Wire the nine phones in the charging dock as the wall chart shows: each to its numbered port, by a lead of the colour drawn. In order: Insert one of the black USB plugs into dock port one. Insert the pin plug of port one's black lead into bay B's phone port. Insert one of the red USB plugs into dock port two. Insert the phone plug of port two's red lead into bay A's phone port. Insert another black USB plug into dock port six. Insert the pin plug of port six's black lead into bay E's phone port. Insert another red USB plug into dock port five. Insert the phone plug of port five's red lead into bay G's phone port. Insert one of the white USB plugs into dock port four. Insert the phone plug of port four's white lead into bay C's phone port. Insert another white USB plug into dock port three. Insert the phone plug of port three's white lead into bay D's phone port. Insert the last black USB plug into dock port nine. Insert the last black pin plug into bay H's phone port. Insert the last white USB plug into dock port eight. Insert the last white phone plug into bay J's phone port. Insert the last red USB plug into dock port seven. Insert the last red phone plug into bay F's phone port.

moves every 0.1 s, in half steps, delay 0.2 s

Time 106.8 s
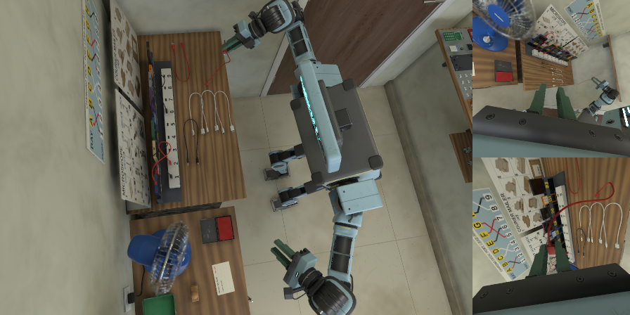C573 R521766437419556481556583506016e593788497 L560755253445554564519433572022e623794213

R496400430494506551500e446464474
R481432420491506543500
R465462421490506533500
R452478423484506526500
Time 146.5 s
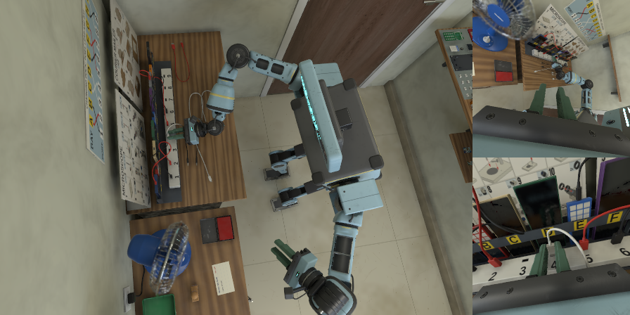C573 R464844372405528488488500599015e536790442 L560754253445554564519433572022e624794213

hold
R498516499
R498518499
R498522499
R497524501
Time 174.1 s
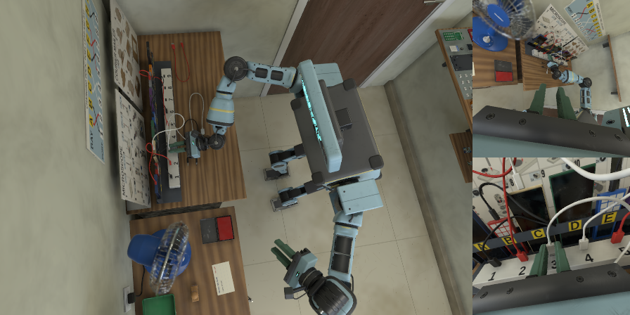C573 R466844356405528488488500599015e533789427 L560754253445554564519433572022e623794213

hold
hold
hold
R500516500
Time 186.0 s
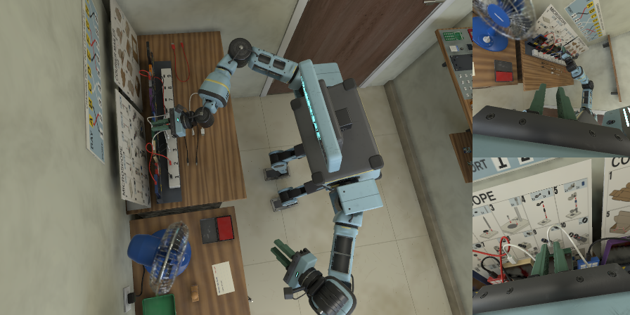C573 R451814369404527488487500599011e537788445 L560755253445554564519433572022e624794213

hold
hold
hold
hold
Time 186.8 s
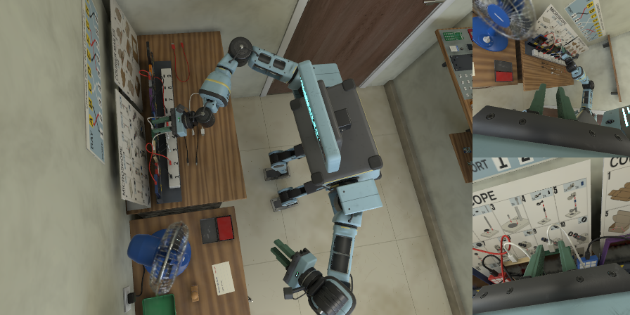C573 R454813370404527488487500599028e537786446 L560755253445554564519433572022e623794213

R595472513499500497500
R601474514498502495500
R595486509491508486500e510480512
R581506497480518469500
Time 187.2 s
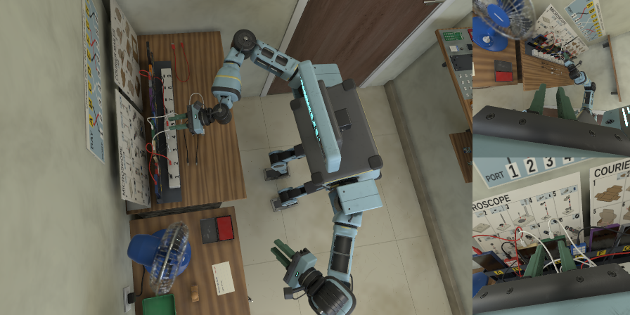C573 R474807372405528488488501599028e541783454 L560754253445554564519433572022e623794213

R557524485471526456500
R533540479466530448500
R516546474464532448500
R512546472464534448500
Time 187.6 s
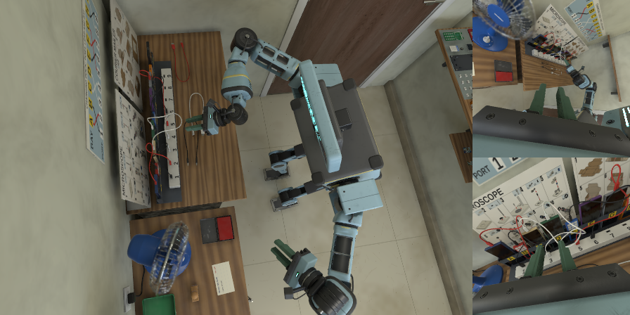C573 R487811370415552495507522597028e539782450 L560755253445554564519433572022e623794213

R512544472465536450500
R514542473465538450500
R514542473467540451500
R515540472467540451500e491522470
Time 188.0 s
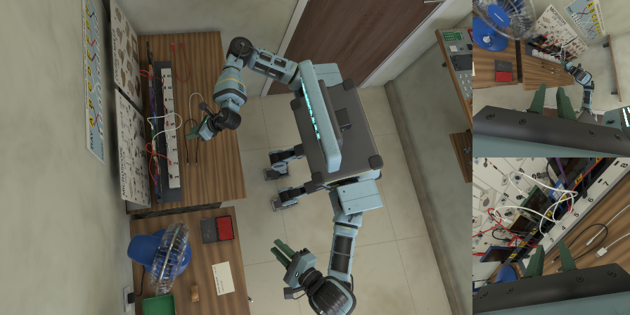C573 R489821364438579496543538582028e536787442 L560755253445554564519433572022e623794213

R513538471466540453500e493522478
R513536471468540454500
R515536472470542453500
R513532471470542453500
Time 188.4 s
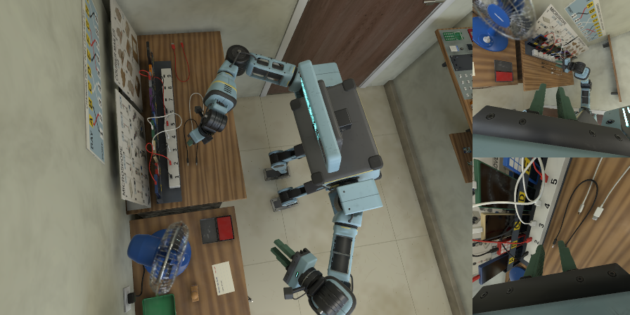C573 R492830358468594488577533554028e534792436 L560755253445554564519433572022e623795213

R514534469472542454500
R514538469472542454500
R509548473477536461500
R507564479486524475500
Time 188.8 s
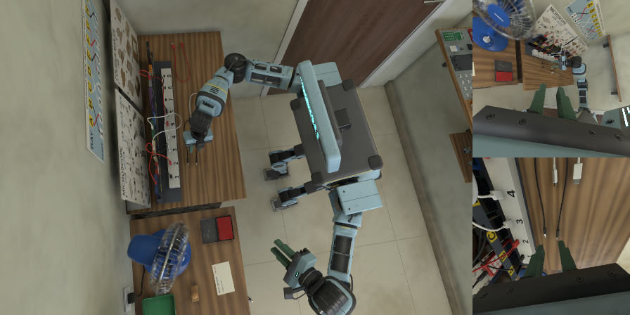C573 R495837351495596473597511521028e533800432 L560755253445554564519433572022e623794213

R504568484492512489500
R502558492496504495500
R502538496
hold
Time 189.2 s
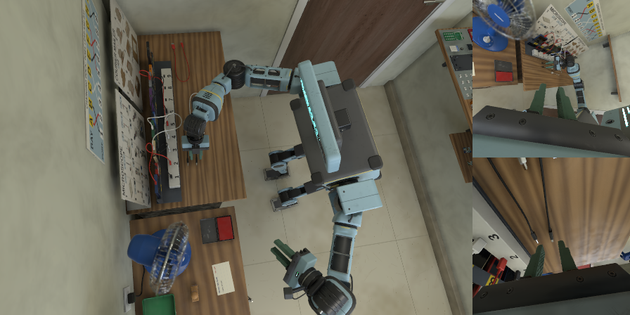C573 R496850348503594466600500509028e534809431 L560755253445554564519433572022e623795213

hold
hold
hold
R501514503500502500500e502498505
R503528504500506500500
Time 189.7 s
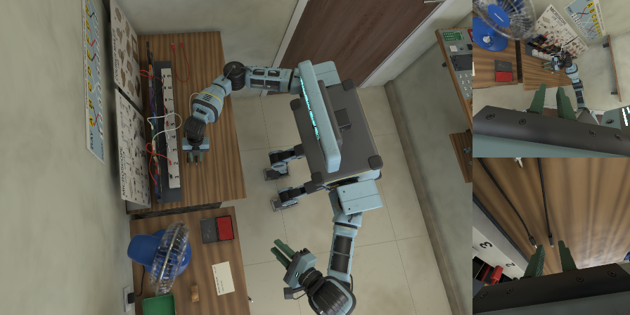C573 R496852347503594466600500509028e535810431 L560755253445554564519433572022e623794213

R503530504
R501526503
R497518501
R498512499
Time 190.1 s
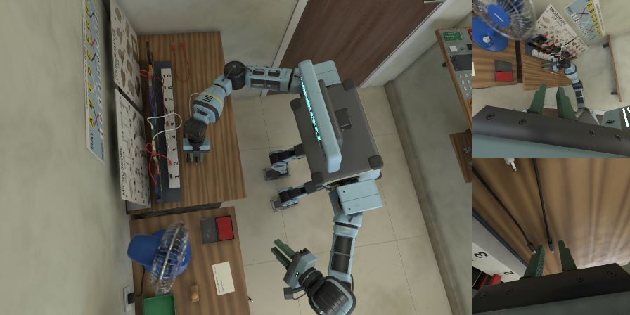C573 R497857348503594466600500506028e535812432 L560755253445554564519433572022e623794213

R501506498
hold
R501506498500500500500
hold
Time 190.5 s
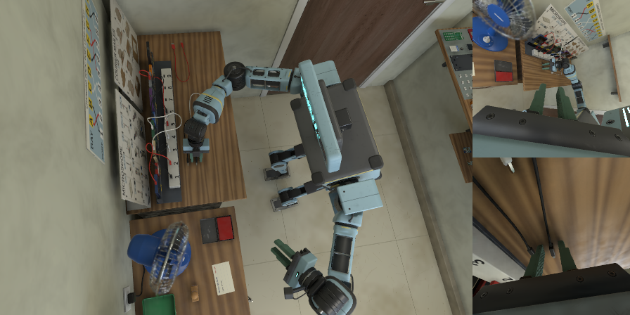C573 R496859348502594466600500506028e535813432 L560754253445554564519433572022e623794213

R500506500500500500472
R500502500
hold
R498500499
hold
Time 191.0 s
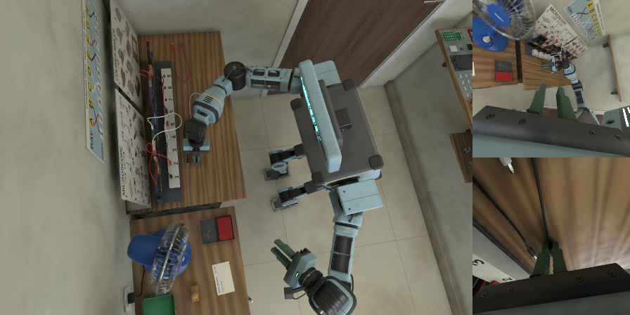C573 R496859348502594466600500506007e535813433 L560755253445554564519433572022e623794213

hold
R500500500
hold
hold
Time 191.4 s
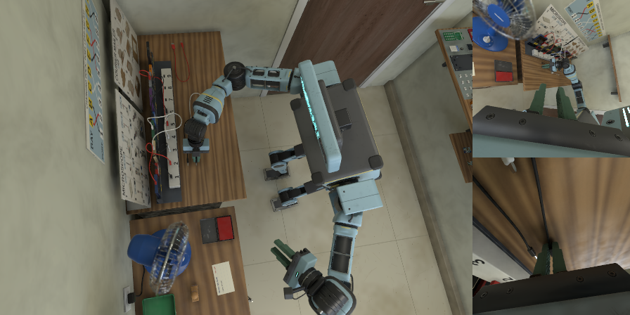C573 R496859348502594466600500506007e535813432 L560755253445554564519433572022e623794213

hold
hold
R501474498
R502444496
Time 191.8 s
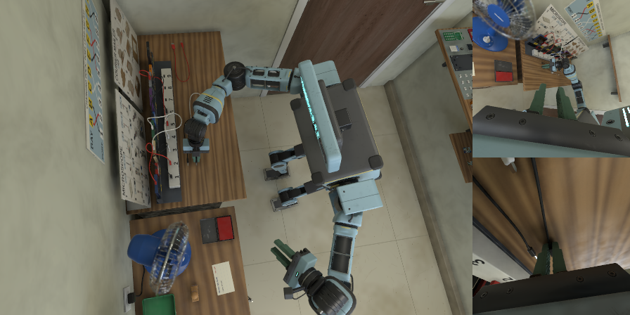C573 R496859348502594466600500506007e536813433 L560755253445554564519433572022e623794213

R504412493
R506392489 L498500504499500502500
R506376488500496504500e489434486 L490502524496498507500
R507368486500494509500e492428485 L480502551491494513500
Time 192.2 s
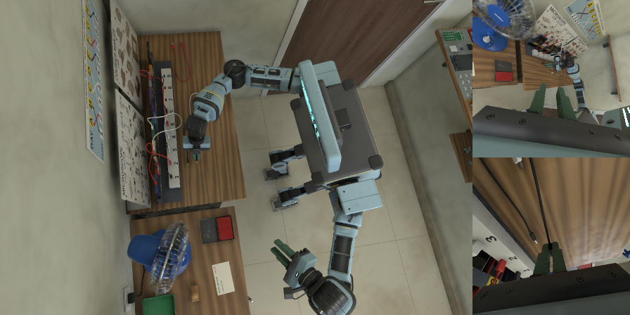C573 R497842347502594466600500506007e534805431 L560754253445554564519434572022e623794213

R509366482499488515500e494426481 L469502576486490522500
R509366478497484519500 L460502599484490530500
R508366477495482522500 L456504615482502536500
R509362473496482525500 L454502627474514541500
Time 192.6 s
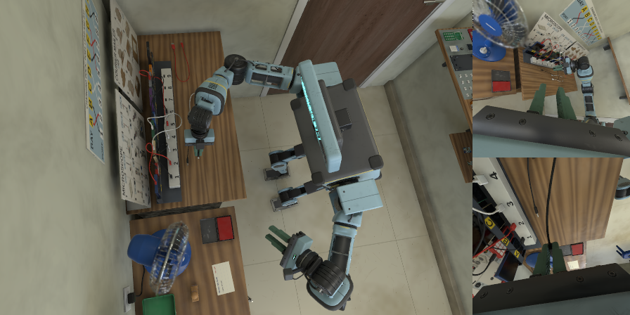C573 R499813343495593465598511514007e532790427 L554755269433550556524444579022e619795214

R508366475496482525500 L455502630473518547500e425502531
R511364474495480527500 L454500632474518554500
R510364476495482527500e518420469 L455498630474516563500
R509366478495482527500e524422472 L454498632475518570500
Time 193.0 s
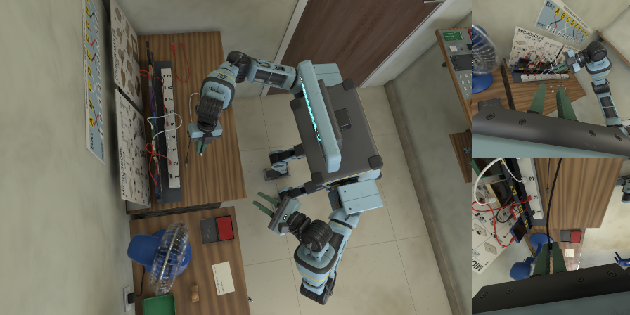C573 R501783338483590460592529527007e534774421 L544756297425536556548472583022e603796221

R511370497497480528500e526426484 L456496633476520576500
R513386523499480529500 L457496631481522576500
R514418559497482528500 L461496631482522574500
R511456591499484524500 L464496626483522568500e446534560
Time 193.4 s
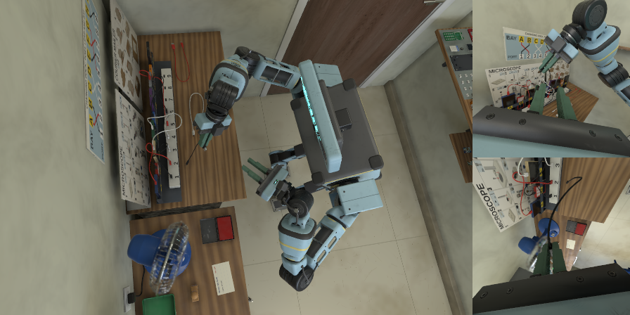C573 R504756337471585456579547539007e539759417 L536755325423504564563516576022e587804234

R509482608501488521500 L464498621485518560500e458492546
R511492609502490517500 L464502617484516553500e461462541
R513496606502490517500 L464502612484514544500e457448548
R510498607502488517500 L460502608486510536500e455446556
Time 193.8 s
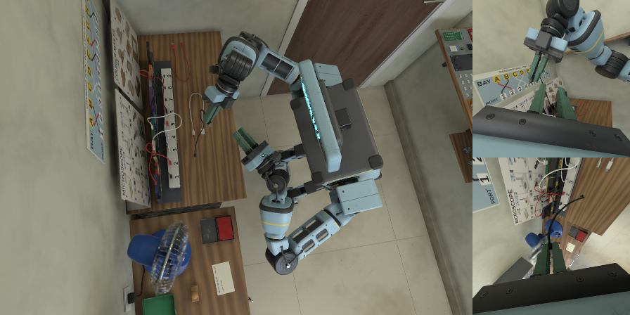C573 R506750358462579452566560546007e541761437 L529754352437479575558553562022e576804245

R509498604502490517500 L457496595490508524500e460444560
R510496598503492515500 L458490577494506512500
R510496577502492513500 L464486556497502505500
R506498553503494508500 L471488539
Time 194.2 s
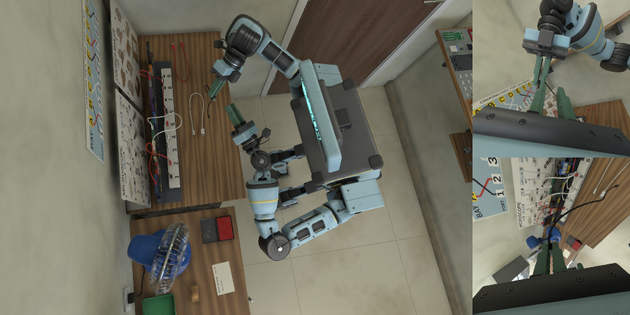C573 R509749381455574451554567552007e546767456 L521753373448474581550568554022e568794258

R502500526 L480492521
R501500507
hold
R500498500499500502500
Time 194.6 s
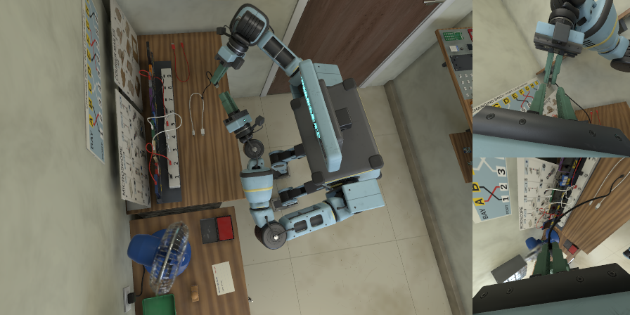C573 R510749388454573450550568554007e549769461 L517752379448474581550568554022e565792264

hold
R500500500
L498500499
hold
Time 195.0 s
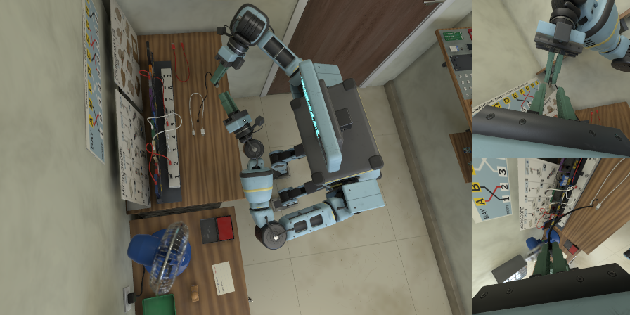C573 R510749388453573450549569554007e549769461 L517752378448474581550568554022e565792264

hold
hold
hold
hold
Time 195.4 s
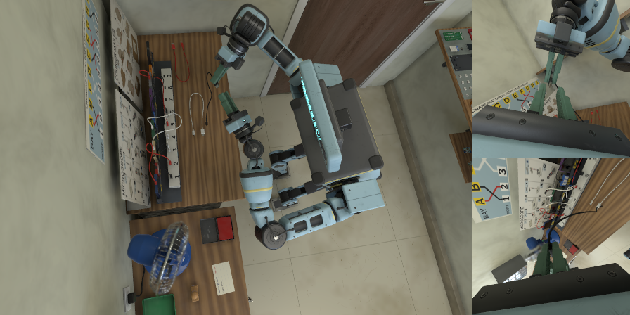C573 R510749388453573450549569554007e549769461 L517752378448474581550568554022e565792264

hold
hold
hold
hold
